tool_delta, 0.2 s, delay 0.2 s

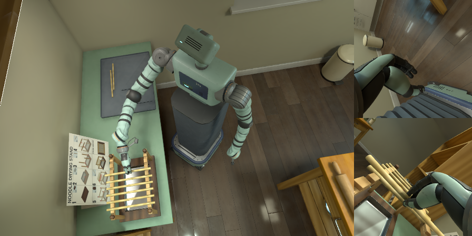R -340 1230 245, 6 87 -49, 16 -49 -86, 7, tips 13 27 106, 18 46 105, 3 46 106. L 326 1745 481, -35 91 20, -91 -28 -30, 30, tips 13 -18 104, 17 -61 105, 3 -60 105. Base. Camera 2300, -6 91 41, 100 6 0

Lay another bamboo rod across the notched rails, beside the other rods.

R500495507499499500493t501516496i500492497m501494497 L500500500500500500499t500500500
